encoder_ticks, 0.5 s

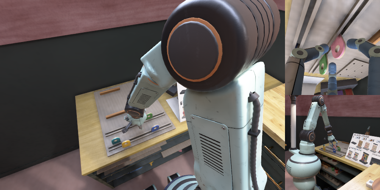R joints -15 16 133 -43 16 55, 379 71 78, 24 -9 -97, 97 3 24, 48, tips 0 -17 147, 34 20 146, -34 19 147. Torso joints 270. Base. Camera 46 180 697, 61 -25 -75, -38 -92 0
1873,2228,3557,1556,2226,2674,48,0,-17,147,34,20,146,-34,19,147,270,0,0,2048

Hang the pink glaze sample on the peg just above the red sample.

1877,2268,3556,1444,2198,2786,48,0,-17,147,34,20,147,-34,19,147,270,0,0,2048
